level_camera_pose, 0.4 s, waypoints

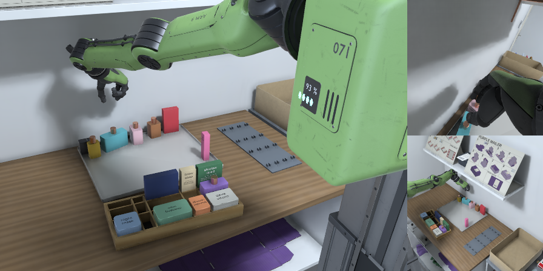R -290 471 1107, -24 94 25, 72 0 70, 29, tips 15 25 124, 24 69 125, 6 69 125, -10 40 66. Base. Camera 662, 1 48 88, 100 -2 0
R427618527476594525572500570029t500500500i500500500m500500500r500500500 B500500500

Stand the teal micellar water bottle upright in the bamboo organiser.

R427641527476594525571500570029
